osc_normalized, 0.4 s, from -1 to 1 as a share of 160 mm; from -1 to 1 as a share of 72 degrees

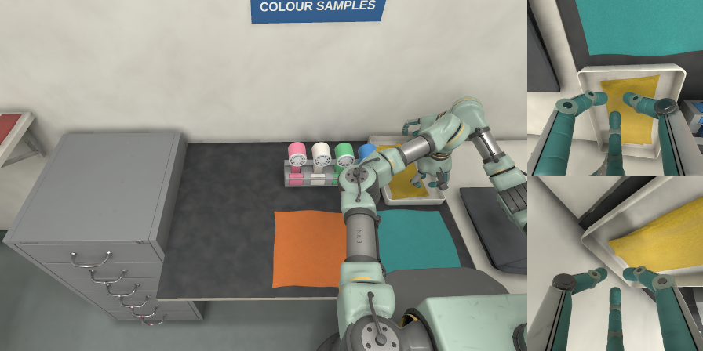R 756 -157 89, 49 22 -84, -41 91 0, 27, tips 0 -21 147, 18 11 146, -18 11 146. L 548 -131 90, 9 -15 -98, -40 90 -17, 26, tips 0 21 147, 18 -10 146, -18 -11 147. Base. Camera -50 390 892, 63 -1 -78, -4 -100 -2

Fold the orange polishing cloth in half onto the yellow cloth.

[-0.308, 0.142, -0.007, -0.010, 0.106, -0.266, 0.62, 0.000, 0.000, 0.000, 0.000, 0.000, 0.000, 0.000, 0.000, 0.000, -0.181, 0.570, -0.005, 0.027, 0.000, -0.267, 0.63, 0.000, 0.000, 0.000, 0.000, 0.000, 0.000, 0.000, 0.000, 0.000, 0.000, 0.000, 0.000]
